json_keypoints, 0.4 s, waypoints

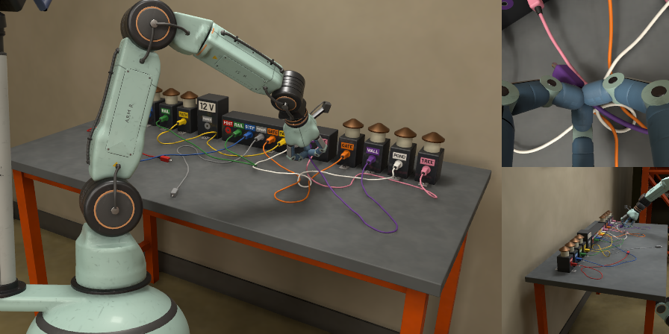R 319 -450 73, 52 -29 -81, -86 -12 -50, 0, tips 0 -9 131, 7 1 134, -8 2 133. Base. Camera -1051 -278 582, 93 -1 -37, -1 -100 2
{"arm": {"points": [256.9, -415.7, 169.7, 327.5, -449.2, 78.0, 310.0, -451.7, 67.8], "thumb": [0.0, -9.4, 130.6], "index": [7.1, 1.0, 133.8], "middle": [-8.0, 1.6, 133.5]}, "base": [0.0, 0.0, 0.000]}

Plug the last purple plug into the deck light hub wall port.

{"arm": {"points": [325.5, -396.3, 145.6, 405.3, -441.8, 66.8, 384.2, -432.0, 46.0], "thumb": [0.0, 3.0, 121.1], "index": [-17.9, -10.0, 109.7], "middle": [14.4, -8.3, 111.7]}}
